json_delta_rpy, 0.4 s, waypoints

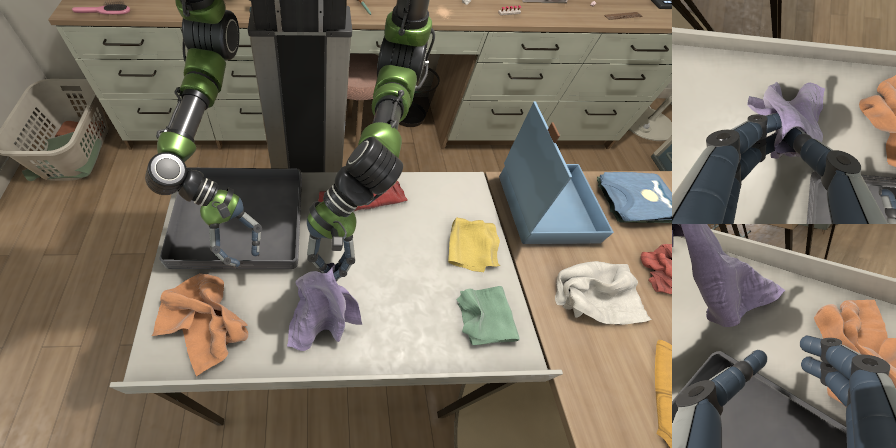R 406 -131 110, 65 37 -66, 52 -85 3, 32, tips 0 -25 145, 12 24 146, -12 24 147. L 484 60 181, 42 -1 -91, -1 -100 0, 0, tips 0 5 147, 12 -7 148, -12 -7 148. Base. Camera 828 35 868, -55 5 -83, 4 100 3

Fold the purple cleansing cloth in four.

{"right": {"position": {"x": -7.2, "y": 46.8, "z": 1.2}, "rotation": {"roll": 3.4, "pitch": -3.5, "yaw": 3.1}, "grip": 0.26, "thumb": {"thumb_x": 0.0, "thumb_y": 0.2, "thumb_z": 0.0}, "index": {"index_x": 0.0, "index_y": 0.6, "index_z": -0.1}, "middle": {"middle_x": 0.0, "middle_y": 0.5, "middle_z": 0.0}}, "left": {"position": {"x": 2.8, "y": 24.9, "z": 52.9}, "rotation": {"roll": 0.0, "pitch": -7.0, "yaw": -0.1}, "thumb": {"thumb_x": 0.0, "thumb_y": -19.0, "thumb_z": -10.3}, "index": {"index_x": 0.0, "index_y": 15.6, "index_z": -7.4}, "middle": {"middle_x": 0.0, "middle_y": 14.7, "middle_z": -6.8}}, "base": {"forward": 0.0, "left": -0.2, "turn_left": 0.0}}
